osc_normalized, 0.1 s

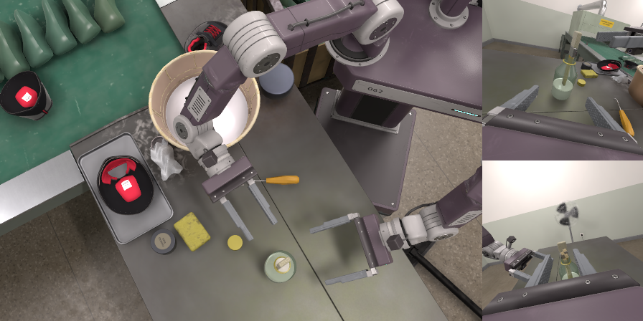R 527 -287 205, 64 75 -18, 76 -65 0, 50. L 534 -129 90, 46 -78 -42, -86 -51 0, 110. Camera 674 -281 1192, -27 -8 -96, -27 96 -1

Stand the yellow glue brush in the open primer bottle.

[-0.008, -0.006, 0.011, 0.000, 0.000, 0.000, 0.09, -0.009, 0.013, 0.010, 0.000, 0.000, 0.000, -1.00]
